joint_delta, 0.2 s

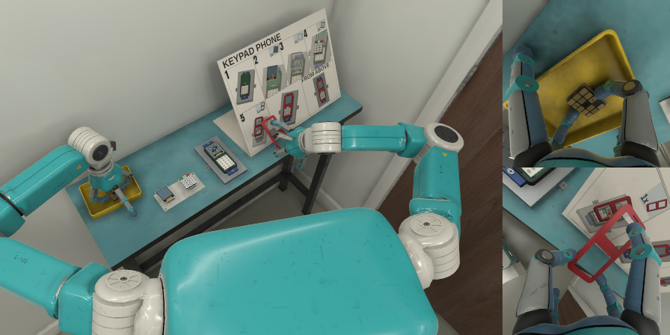R joints 67 53 -56 130 -131 84 -30, 469 -133 69, 58 21 -79, 42 -90 8, 42, tips 0 -28 123, 75 0 121, 0 28 123, -75 0 121. L joints 58 76 -54 110 -94 88 -10, 435 359 3, 0 0 -100, 55 -83 0, 33, tips 0 23 111, 89 0 114, 0 -23 111, -90 0 114. Torso joints 341. Base. Camera -126 124 855, 56 -15 -82, -20 -98 4

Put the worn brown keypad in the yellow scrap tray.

R500500500500500500500485t500518493i500500500m500475488r500500500 L500500500500500500500504t500502500i500500500m500497500r501500501 B500500500
